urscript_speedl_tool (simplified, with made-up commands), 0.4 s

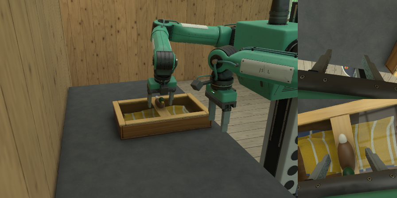R 41 436 994, -6 96 28, 97 0 23, 80. L 216 390 728, 0 100 0, -25 0 97, 70. Base. Camera 522, -1 39 92, 100 2 0

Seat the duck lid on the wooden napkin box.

right: speedl(in_tool([0.001, 0.004, -0.089, 0.00, 0.00, 0.00]), a=5)
right: rq_move(69)
left: speedl(in_tool([0.000, 0.000, 0.000, 0.00, 0.00, 0.00]), a=5)
left: rq_move(92)
set_base([0.000, 0.000, 0.000])
